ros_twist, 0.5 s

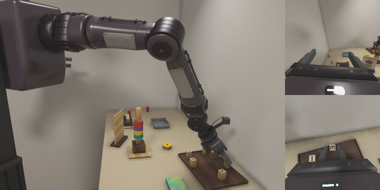R 384 -690 44, 30 -52 -80, -86 -51 0, 29. L 451 216 399, 70 -71 -7, -70 -67 -24, 110. Base. Camera -397 -720 475, 86 45 -23, 46 -89 0

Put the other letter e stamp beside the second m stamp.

right_twist: {linear: {x: 0.000, y: 0.001, z: 0.001}, angular: {x: 0.00, y: 0.00, z: 0.00}}
right_gripper: {position: 0.000}
left_twist: {linear: {x: 0.000, y: 0.000, z: 0.000}, angular: {x: 0.00, y: 0.00, z: 0.00}}
left_gripper: {position: 0.110}
cmd_vel: {linear: {x: 0.000, y: 0.000}, angular: {z: 0.000}}
